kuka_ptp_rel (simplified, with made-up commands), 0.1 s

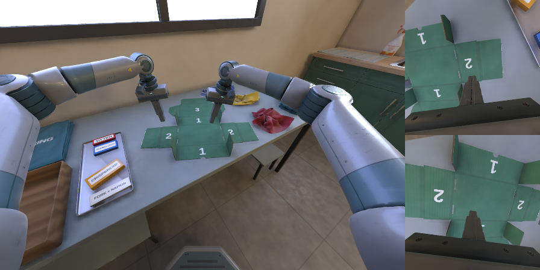R joints 91 20 -86 71 -82 84 -135, 722 -49 65, -1 24 -97, -10 97 24, 0. L joints 98 35 -94 82 -81 86 -127, 699 205 92, 2 -10 -99, -10 99 -10, 0. Torso joints 572. Base. Head 0 43. Camera 139 0 503, 73 0 -68, 0 -100 0

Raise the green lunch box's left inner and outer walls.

R: PTP_REL {A1 -1.12, A2 0.60, A3 -0.39, A4 1.63, A5 -0.94, A6 -1.12, A7 0.86}
R: GRIP(3.6)
L: PTP_REL {A1 -0.15, A2 2.38, A3 -0.63, A4 1.99, A5 -1.26, A6 0.59, A7 -0.40}
L: GRIP(4.9)
